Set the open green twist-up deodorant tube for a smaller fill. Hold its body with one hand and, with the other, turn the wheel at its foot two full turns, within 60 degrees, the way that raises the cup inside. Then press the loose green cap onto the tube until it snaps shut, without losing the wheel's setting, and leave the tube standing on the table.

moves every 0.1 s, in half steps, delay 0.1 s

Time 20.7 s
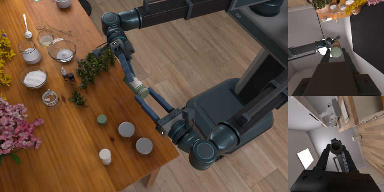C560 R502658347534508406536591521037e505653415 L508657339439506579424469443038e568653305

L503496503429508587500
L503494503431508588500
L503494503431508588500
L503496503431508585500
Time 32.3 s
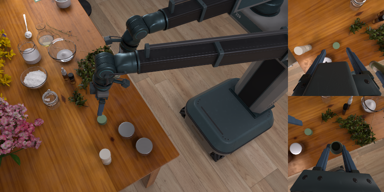C560 R482711402465593499495499600037e527653414 L467714358481598496482500598070e505653365

hold
R503504500e500508500 L502504501e497508500
R503518500e500524500 L502518501e497524500
R501536498e497538500 L502536501e497538500
R501548498e493546499 L501548498e496546499
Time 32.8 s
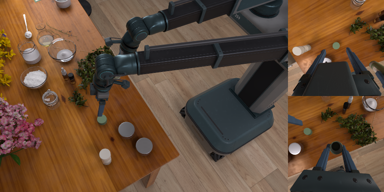C560 R482716402465594499495499600037e527657414 L467719358481598496482500598070e505657365

R502554501e493546499 L501554498e494546498
R502554501e493546499 L503556500e494546498
R503552500e496546499 L502554501e497546500
R503552500e497546500 L502554501e497546500
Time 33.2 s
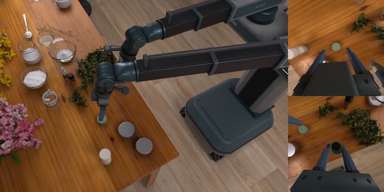C560 R481725402466594499495499600037e526664414 L468728358482598496482500598070e504664364

R503552500499500504500e500546500 L503552500e498546499
R502548501e500546500 L503550500e500546500
R502538501e507546501 L501540498e504546501
R503520500e506528500 L500522500e502528501
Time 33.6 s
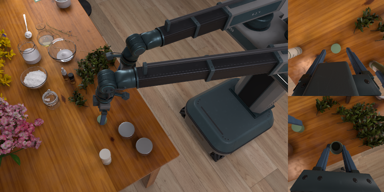C560 R482735402465594499495500600037e527674414 L468738358482598496482500598070e504674364

hold
hold
R500496500
hold
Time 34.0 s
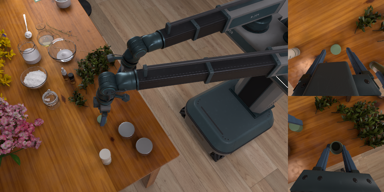C560 R482737402464593499495499600037e528678414 L467740358481598496482500598070e505678365

R500496500500500500529 L503496500
hold
L501496498
L501496498
hold
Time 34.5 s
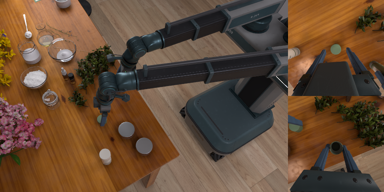C560 R482737402464593499495499600050e527678414 L467740358481598496482500598070e505678364

hold
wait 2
R503498500 L503498500
R503508500e500514500 L503508500e500514500
R503524500e498528499 L501524498e498528499
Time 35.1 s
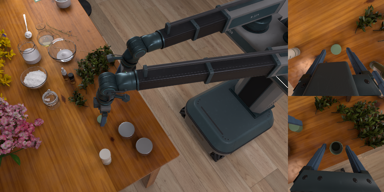C560 R482737402464593499495500600066e527678414 L468740358481598496482500598070e505678364

R500536500e498540499 L500536500e498540499
R500538500e498542499 L500536500e500542500
R502524501e498530499 L502524501e500530500
hold
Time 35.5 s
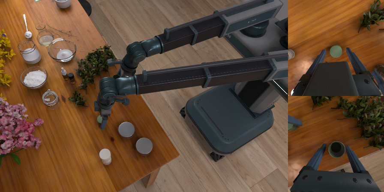C560 R481745402465593499495499600066e527685414 L467748358481598496482500598070e505685364

R503496500
L503494500
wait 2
L500496500500500500463
hold
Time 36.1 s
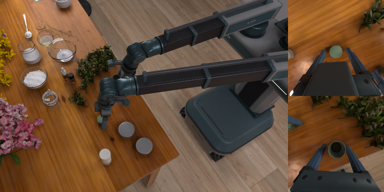C560 R482745402465593499495500600066e527686414 L467748358481598496482500598070e505686364

hold
hold
L503496500500500503500
hold
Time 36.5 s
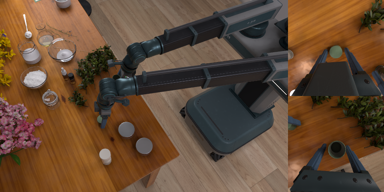C560 R482745402465593499495500600066e527686414 L467748358481598496482500598051e504686364

hold
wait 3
R502492501 L500492500
R502482501e500486500 L500482500e497486500
R503464500e500470500 L503464500e497470500
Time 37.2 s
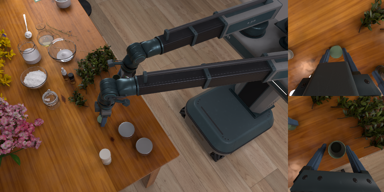C560 R482745402464593499495500600066e527686414 L467748358480598496482500598042e505686364

R503448500e501458498 L503448500e500458500
R503438500e506452500 L503438500e502452501
R500438500e506454500 L502436501e502454501
R501438498e503454500 L502436501e502454501
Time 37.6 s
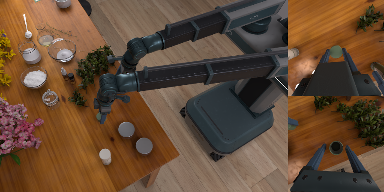C560 R482736402463593498495499600066e528676414 L467739358480598496482500598042e506676364

R503438500e503454500 L500436500e499454502
R503440500e503454500 L501438498e497454500
R502442501e498454499 L503440500e496454499
R502452501e491454498 L503450500e493454499
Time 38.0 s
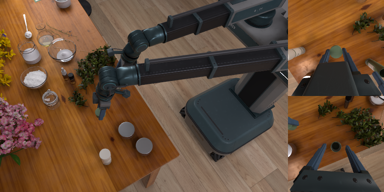C560 R482726402463593498495499600066e528666414 L467729358479598496482500598042e506666364

R502468501e491470498 L502466501e491470498
hold
hold
hold
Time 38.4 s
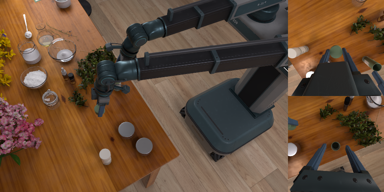C560 R482721402464593499495499600066e527662414 L467724358480598496482500598042e505662364

hold
R517494520500502500500 L509494521
R532496543500506500500 L515496544
R548494567500508500500 L524494567
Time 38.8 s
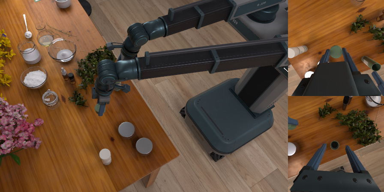C560 R483721405465594499496499600066e528662415 L468724360480598497482500598042e505662365

R556496579500510500500 L528496579
R561496586500510500500 L530496585
R561496586500510500500 L530496588
R560496584500510500500 L529496587
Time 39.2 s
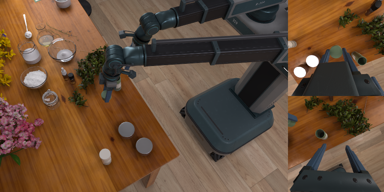C560 R495721421464593501503500600066e540662428 L474724377480598496482500598042e511662379

R560496584500510500500 L529496587
R556496579500510500500 L528496581
R552496572502510501500 L526496574
R542496559503508500500 L521496559
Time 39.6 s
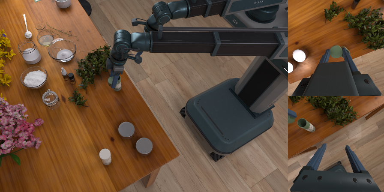C560 R508721440464593504511500599066e555662445 L480724396480598496482500598042e518662399

R530496541501506498500 L515496544
R516496521 L509496523
R508496506
hold
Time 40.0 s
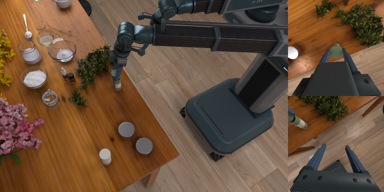C560 R512721446465593505513500599066e559662449 L482724402480598496482500598042e520662404

hold
hold
R503496500
L503496497
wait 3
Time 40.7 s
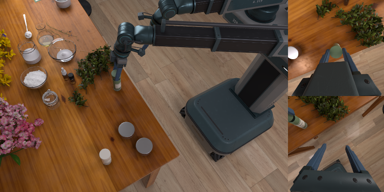C560 R512721446465594505513499599066e559662449 L482724402480598496482500598042e520662403

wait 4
R503500500 L503500500
R503510500e500514500 L503510500e497514500
R503520500e500524500 L501520498e497524500
R500520500e500522500 L501520498e497522500
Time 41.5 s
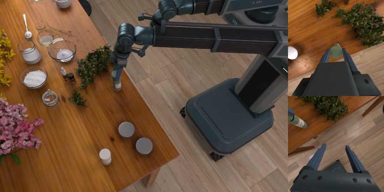C560 R512723446465594505513500599066e559663449 L482725402480598496482500598042e520663403

hold
R503498500
hold
hold
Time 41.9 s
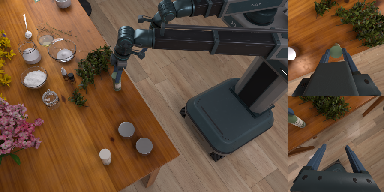C560 R512725446465594505513499599066e559666449 L482728402480598496482500598042e520666403

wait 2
L503498500
R501500498 L503500500
R501502498 L503502500
R503504500 L503504500
R503504500 L503504500
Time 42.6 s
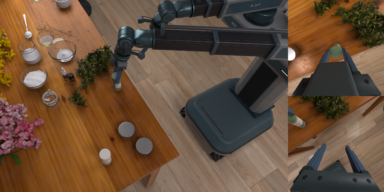C560 R512726446465594505513499599066e559667449 L482729402480598496482500598042e520667403

R502504501 L503506500
R502504501 L501506498
R503504500 L501506498
R503504500 L503504500
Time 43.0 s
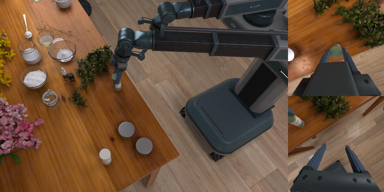C560 R512727446465593505513500599066e559668449 L482730402480598496482500598042e520668403

R501504498 L503504500
R501502498 L502502501
R503500500 L500502500
L500500500
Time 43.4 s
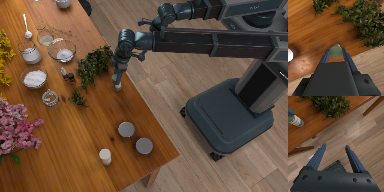C560 R512729446465593505513500599066e559670449 L482732402480598496482500598042e520670403

hold
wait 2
R500492500e500494500 L500492500e499494502
R500484500e500486500 L500484500e499486502
R501482498e500484500 L503482500e499484502
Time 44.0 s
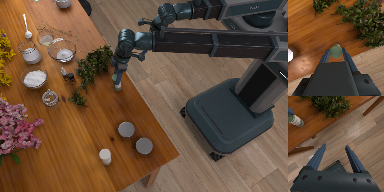C560 R512729446465593505513499599066e559670449 L482731402480598496482500598042e520670403

hold
R503494500 L503494500
hold
hold
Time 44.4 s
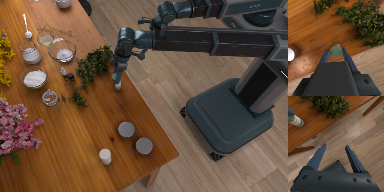C560 R512727446465594505513500599066e559668449 L482730402480598496482500598042e520668403

hold
R503498500 L503498500
R503502500 L503504500
R503508500 L501508498
L501506498
hold
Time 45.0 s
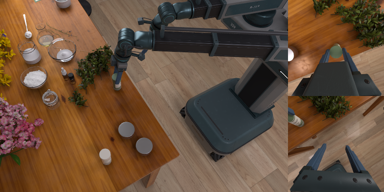C560 R512728446465594505513499599066e559669449 L482731402480598496482500598042e520669403

hold
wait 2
L503498500500500500528
hold
hold
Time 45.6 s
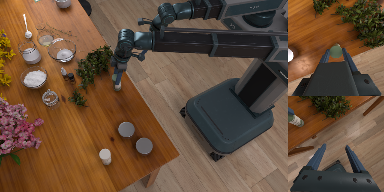C560 R512728446465594505513499599066e559670449 L482731402481598496482500598042e520670403

hold
hold
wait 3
L503496500
R500486500e500490500 L503486500e499490502
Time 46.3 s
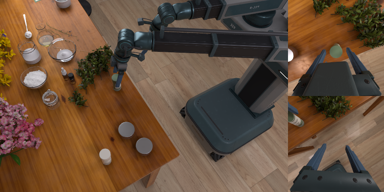C560 R512728446465594505513499599066e559670449 L482731402481598496482500598070e520670403

R500468500e500472500 L503468500e499472502
R503450500e503458500 L502450501e499458502
R503440500e507454501 L503440500e502454501
R503436500e510454501 L503436500e504454501
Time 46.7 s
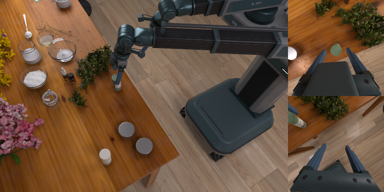C560 R512721446464593505513500599066e560662449 L482724402480598496482500598070e520662403

R503438500e507454501 L501438498e502454501
R503440500e503454500 L501438498e499454502
R501448498e497454500 L501446498e494454500
R503462500e493462499 L503460500e493462499
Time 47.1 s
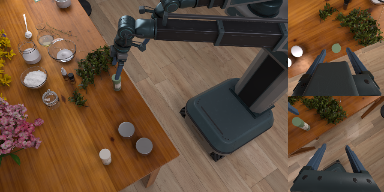C560 R512712446464593505513499599066e560654449 L482715402479598496482500598070e520654403

R503480500
hold
hold
hold
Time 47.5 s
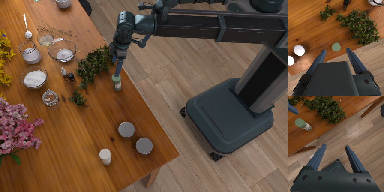C560 R512709446465594505513500599066e559650449 L482711402481598496482500598070e520650403

hold
hold
hold
hold
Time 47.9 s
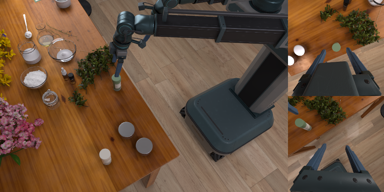C560 R512709446465594505513500599066e559650449 L482711402481598496482500598070e520650403

hold
hold
hold
hold
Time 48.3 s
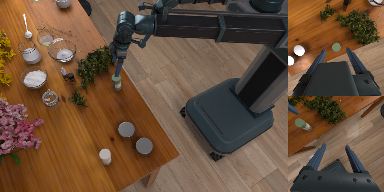C560 R512709446465594505513499599066e559650449 L482711402481598496482500598070e520650403

done
